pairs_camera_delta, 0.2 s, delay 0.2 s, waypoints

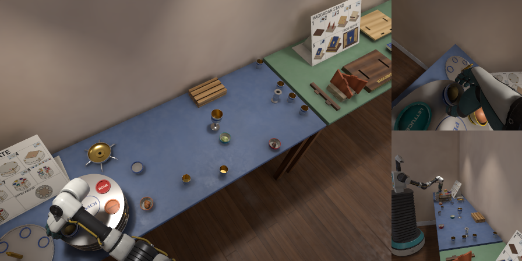R -477 368 1059, -2 53 85, -80 50 -33, 66, tips 15 6 125, 21 87 126, 3 87 126, -13 87 122, -27 89 109. Base. Camera 1268, 2 -53 -85

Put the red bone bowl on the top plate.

position x=+0 y=-12 z=-19 rotation rx=+0.5 ry=-0.2 rz=+0.1 grip=+3 thumb thumb_x=+0 thumb_y=-3 thumb_z=+0 index index_x=+0 index_y=+3 index_z=+0 middle middle_x=+1 middle_y=+3 middle_z=+0 ring ring_x=+0 ring_y=+4 ring_z=+0 little little_x=+0 little_y=+3 little_z=-1 | base forward=+0 left=+0 turn_left=+0.0
